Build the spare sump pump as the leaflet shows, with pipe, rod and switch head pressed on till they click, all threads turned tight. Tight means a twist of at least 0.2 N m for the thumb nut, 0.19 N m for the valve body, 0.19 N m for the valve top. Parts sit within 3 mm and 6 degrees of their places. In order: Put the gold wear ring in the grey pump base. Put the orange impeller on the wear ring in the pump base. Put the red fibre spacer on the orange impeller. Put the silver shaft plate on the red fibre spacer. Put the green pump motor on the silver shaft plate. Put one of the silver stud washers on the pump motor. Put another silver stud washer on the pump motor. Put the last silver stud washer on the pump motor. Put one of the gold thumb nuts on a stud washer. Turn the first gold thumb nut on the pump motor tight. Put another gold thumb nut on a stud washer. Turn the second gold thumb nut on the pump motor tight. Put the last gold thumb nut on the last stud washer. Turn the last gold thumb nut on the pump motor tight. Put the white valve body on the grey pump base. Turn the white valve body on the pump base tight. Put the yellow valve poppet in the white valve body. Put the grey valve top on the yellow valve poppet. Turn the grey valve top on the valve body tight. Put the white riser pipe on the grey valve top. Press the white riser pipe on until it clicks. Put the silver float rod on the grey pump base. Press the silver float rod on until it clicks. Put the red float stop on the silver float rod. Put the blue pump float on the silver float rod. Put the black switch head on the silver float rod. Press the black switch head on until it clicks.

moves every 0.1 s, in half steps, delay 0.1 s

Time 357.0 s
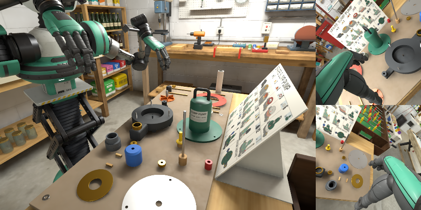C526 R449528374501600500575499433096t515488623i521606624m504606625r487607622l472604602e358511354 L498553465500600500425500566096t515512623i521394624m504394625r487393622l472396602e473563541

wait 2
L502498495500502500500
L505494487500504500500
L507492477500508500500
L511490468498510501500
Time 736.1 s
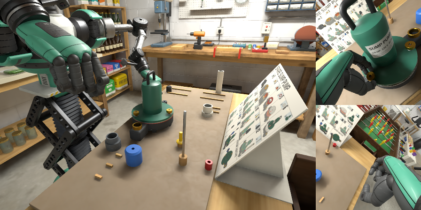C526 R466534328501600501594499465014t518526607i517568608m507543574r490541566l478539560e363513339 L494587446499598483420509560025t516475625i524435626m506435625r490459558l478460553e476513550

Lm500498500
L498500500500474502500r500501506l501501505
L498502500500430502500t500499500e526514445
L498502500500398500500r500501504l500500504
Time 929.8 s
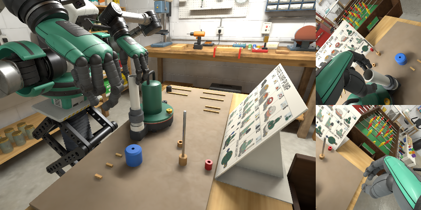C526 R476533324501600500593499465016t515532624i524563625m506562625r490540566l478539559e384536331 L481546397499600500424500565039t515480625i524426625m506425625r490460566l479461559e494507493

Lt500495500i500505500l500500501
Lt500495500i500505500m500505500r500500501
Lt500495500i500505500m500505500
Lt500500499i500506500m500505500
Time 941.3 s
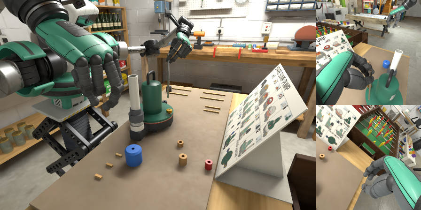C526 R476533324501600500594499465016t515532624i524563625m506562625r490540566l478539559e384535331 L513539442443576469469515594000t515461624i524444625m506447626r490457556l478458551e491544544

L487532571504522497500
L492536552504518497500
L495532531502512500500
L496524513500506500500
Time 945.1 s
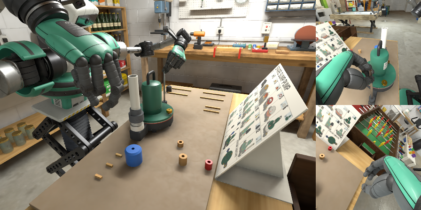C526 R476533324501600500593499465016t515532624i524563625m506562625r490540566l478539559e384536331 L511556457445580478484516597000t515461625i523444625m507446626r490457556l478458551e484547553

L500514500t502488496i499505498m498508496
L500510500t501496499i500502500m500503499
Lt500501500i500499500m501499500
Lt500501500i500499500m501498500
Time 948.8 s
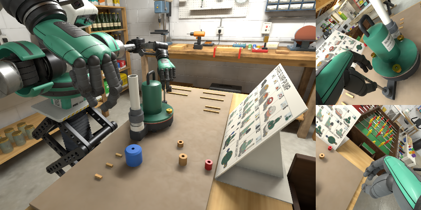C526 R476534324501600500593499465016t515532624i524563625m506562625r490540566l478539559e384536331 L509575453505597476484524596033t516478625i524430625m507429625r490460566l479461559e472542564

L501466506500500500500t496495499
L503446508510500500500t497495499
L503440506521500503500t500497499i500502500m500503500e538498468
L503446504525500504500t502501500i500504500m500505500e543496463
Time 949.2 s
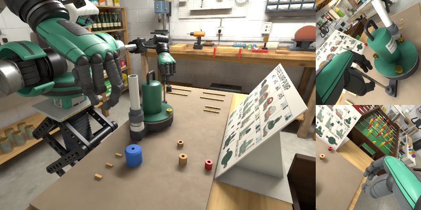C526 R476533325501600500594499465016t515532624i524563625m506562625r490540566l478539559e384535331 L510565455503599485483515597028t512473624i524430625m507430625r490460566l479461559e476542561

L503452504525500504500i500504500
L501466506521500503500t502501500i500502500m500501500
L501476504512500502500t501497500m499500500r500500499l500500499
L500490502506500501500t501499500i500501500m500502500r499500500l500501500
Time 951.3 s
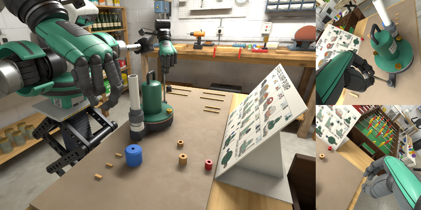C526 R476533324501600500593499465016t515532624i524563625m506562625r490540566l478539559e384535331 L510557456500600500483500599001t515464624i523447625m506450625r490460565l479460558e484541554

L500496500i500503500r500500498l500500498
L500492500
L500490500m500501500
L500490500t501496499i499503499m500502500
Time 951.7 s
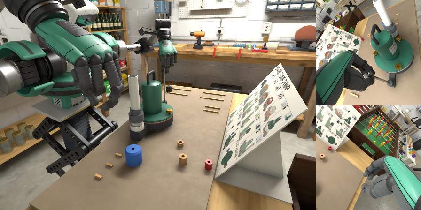C526 R476533324501600500593499465016t515532624i524563625m506562625r490540566l478539559e384535331 L510556456500600500483500599000t515464625i524448626m506451625r490460563l479460557e484541553

L500492500
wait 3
Lt500498500i500501500
Lt499500500i500501500
Lt500501500i500499500m500499500
Lt500502500i500498500m500498500
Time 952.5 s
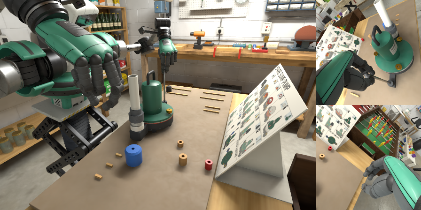C526 R476533324501600500593499465016t515532624i524563625m506562625r490540566l478539559e384535331 L510555456500600500483500599000t515465625i524447626m506452625r490460563l479460557e484541553

Lt500502500i500497500m500497500
Lt500503500i500497500m500496500
Lt500507499i499490499m500487500r500500501l500500501
Lt500508499i500489499m500486500r500500502l500500502
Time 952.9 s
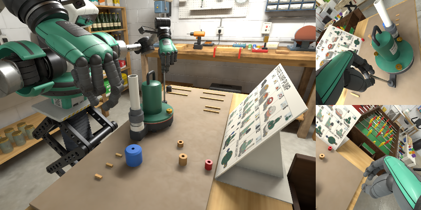C526 R476533324501600500593499465016t515532624i524563625m506562625r490540566l478539559e384535331 L510555456500600500483500599006t515467625i524444626m506448625r490460563l479460557e484541553

Lt500505500i500492500
Lt500501500i500496500r500500502
Ll500500501
Lr500500501
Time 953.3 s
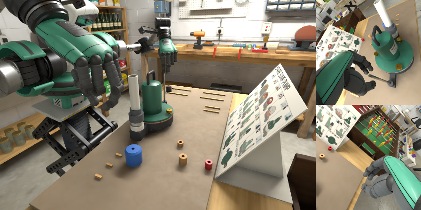C526 R476533324501600500593499465016t515532624i524563625m506562625r490540566l478539559e384535331 L510555456500600500483500599023t515473624i523435625m506435625r490460565l478460559e484541553

Lt500499500
Lm500499500
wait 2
R502494502502506500500t500494500i500505500m500506500 L500488500
R509490505504514497500t500490500i500509500m500510500 L500472500
R522500511506526497500 L500460500
R539516516509538495500t500494500i500505500 L504454501500496500500
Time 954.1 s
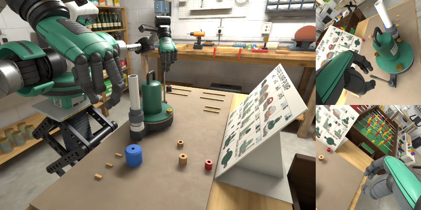C526 R477532325502600502591498458029t515525624i524569625m506569625r490540566l478539559e387535331 L510551456500600500483500599022t515472624i523434625m506434625r490460566l478460559e486540551

R556536524511548492500 L520452511500482500500
R565550530511552490500 L540454524500468500500
R568558534509552491500 L562462537500460500500
R570562534506552489500e554512510 L576470547500456500500
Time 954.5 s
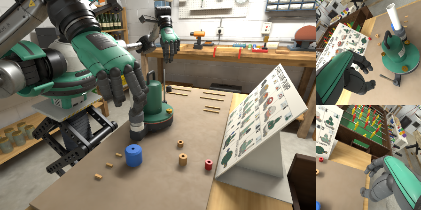C526 R490541331510599508570499429036t515521624i524572625m506572625r490540566l478539559e397538332 L516541460500600500467500594022t515472624i523434625m506434625r490460566l478460559e486538550

R570564534506550489500 L583478550500454500500
R568564532506548487500 L585482550500454500500
R566568532504546487500 L585484550500454500500
R566568532504546487500 L583486550502454498500
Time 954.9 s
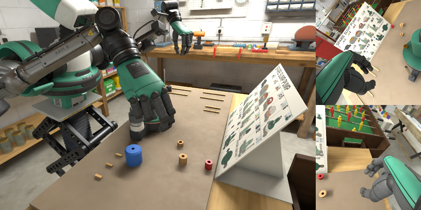C526 R505555338521597507539499408036t515521624i524572625m506572625r490540566l478539559e410542337 L534537471499600499437500578022t515472624i523434625m506434625r490460566l478460559e486536551

R566568532502546488500 L574488545502458498500e503488495
R566568534500546488500 L560490537500464498500
R564568535500546486500e575522551 L540492524500474498500
R564568533500546486500e574518559 L522496513502482500500
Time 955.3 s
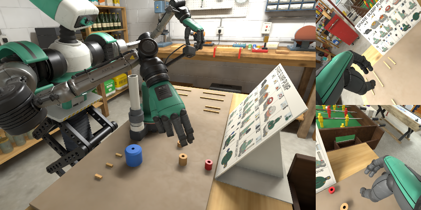C526 R520570346531595500505499400036t515521624i524572625m506572625r490540566l478539559e427547346 L548534481500600499417500556022t515472624i523434625m506434625r490460566l478460559e487534550

R561570531498546486500 L509498507
R560574531496544488500
R551568529496540488500
R540560522496534490500
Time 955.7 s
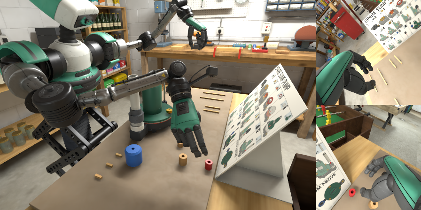C526 R534586352538592488472499404036t515521624i524572625m506572625r490540566l478539559e442553364 L550534482499600500414499551022t515472624i523434625m506434625r490460566l478460559e487534549

R524544512497524492500
R509528507497514496500
R500514502
hold
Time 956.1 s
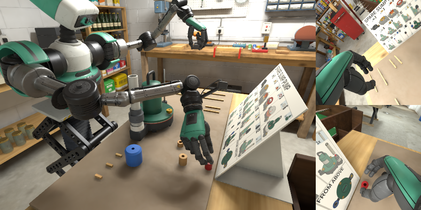C526 R538594355539590480457498410036t515521624i524572625m506572625r490540566l478539559e447554373 L550534482500600500414500551022t515472624i523434625m506434625r490460566l478460559e487534549

hold
hold
R500506502
R500514502500500498500
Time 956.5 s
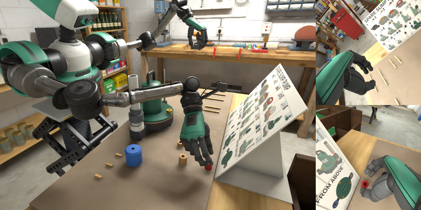C526 R538595355539590480457499410036t515521624i524572625m506572625r490540566l478539559e447555372 L550534482500600500414500551022t515472624i523434625m506434625r490460566l478460559e487534549

R500522502
R500526500
R500524500
R498516500
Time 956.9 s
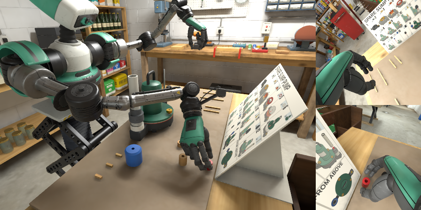C526 R539600355540589480457499410036t515521624i524572625m506572625r490540566l478539559e446557373 L550534482500600500414500551022t515472624i523434625m506434625r490460566l478460559e487534549

R498508500
hold
hold
Rt500504500i500498500m500497500
Rt500506500i500496500m500495500
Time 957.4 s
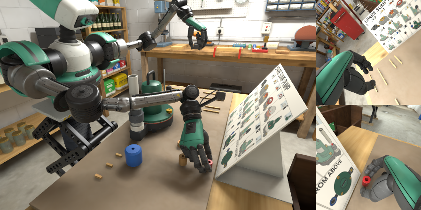C526 R538602355540589480457499410035t515522624i524572625m506571625r490540566l478539559e446558373 L550534482500600500414500551022t515472624i523434625m506434625r490460566l478460559e487534549

Ri500496500m500495500
Rt500505500i500496500m500495500
Rt500504500i500496500m500495500
Rt500504500i500496500m500495500
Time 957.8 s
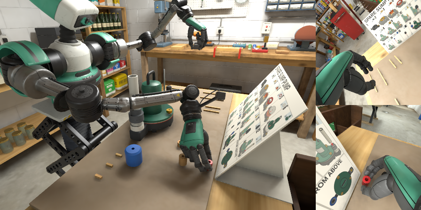C526 R538601355540589480457499410022t515529624i524567625m506565625r490540566l478539559e446558373 L550534482500600500414500551022t515472624i523434625m506434625r490460566l478460559e487534549

Rt500504500i500496500m500495500
Rt500504500i500496500m500495500
Rt500500499i500496500m500499500
Rt500500499
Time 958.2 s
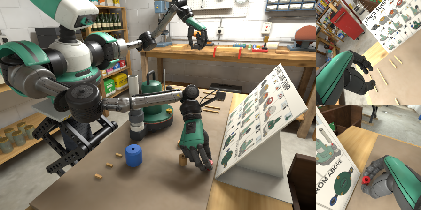C526 R538601355540589480457499410016t515530625i524562625m506561626r490540566l478539559e446558373 L550534482500600500414500551022t515472624i523434625m506434625r490460566l478460559e487534549

Rt501508498m500496498
Rt501515496i499496498m500493497r500500497l501500497
Rt501512497i499497498m500495498
Rt501512497i499495498m500495498r500500497
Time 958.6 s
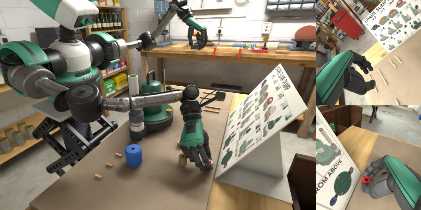C526 R538601355540589480457499410014t515532624i524562625m506560625r490540563l479540557e446558373 L550534482500600500414500551022t515472624i523434625m506434625r490460566l478460559e487534549

Rm500494498r500500497l501500498
Rl500500498
Rr500500497l500500498
R500496500r500500497l500500498
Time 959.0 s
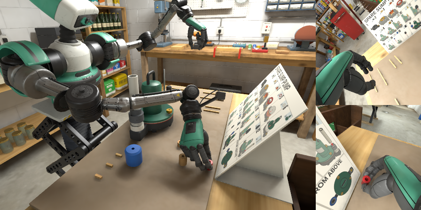C526 R538601355540589480457499410014t515532624i524563625m507561626r490540560l479540555e446558373 L550534482500600500414500551022t515472624i523434625m506434625r490460566l478460559e487534549

R500486500
R498470500500498500500m499493497r500501498l500501498
R492446503500494500500e492476475
R488426512500488500500e486470464
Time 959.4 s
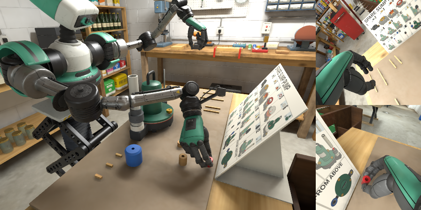C526 R538595355540589480459499409014t515532624i524563625m506561626r490541558l479540553e446555371 L550534482500600500414500551022t515472624i523434625m506434625r490460566l478460559e487534549

R480416525500480502500r499501499l500501499e479472457
R472414539500476502500t501513496i499493498
R468416554500472502500t501515495m500492496l500501499
R470426567500468502500t501516495i499492498m500491496r500501499
